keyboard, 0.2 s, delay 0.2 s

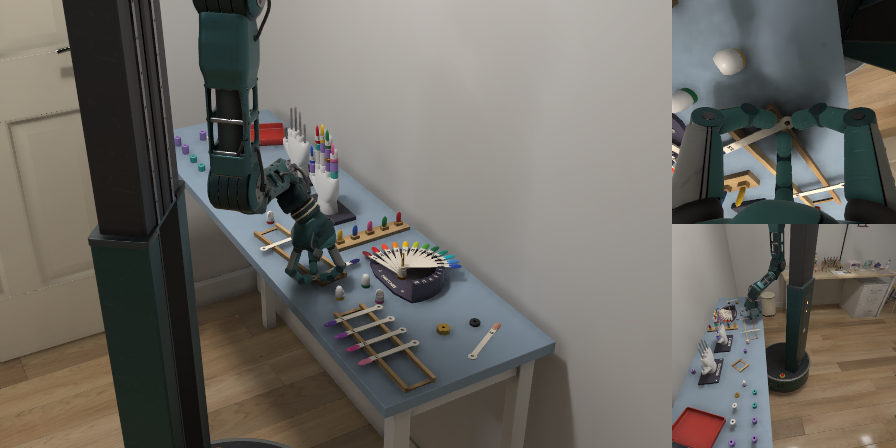R -52 1080 1614, 2 100 2, -92 1 39, 20, tips 0 -18 136, 16 9 136, -16 9 137. Base. Camera 1870, 0 50 86, 100 1 0

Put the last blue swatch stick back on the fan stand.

> x1 middle 2 -1 0
